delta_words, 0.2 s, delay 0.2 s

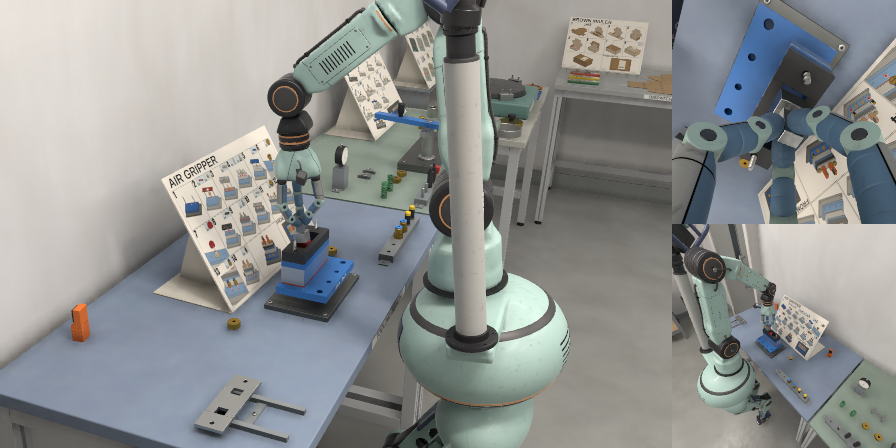R -51 586 1330, 10 99 -3, -93 10 36, 6, tips 0 -8 145, 11 5 146, -12 6 146. Base. Camera 768, 1 41 91, 100 -3 0

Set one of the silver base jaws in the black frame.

R down 2 tipaway 0 close 6t500509495i484495491m518494490 B500500500
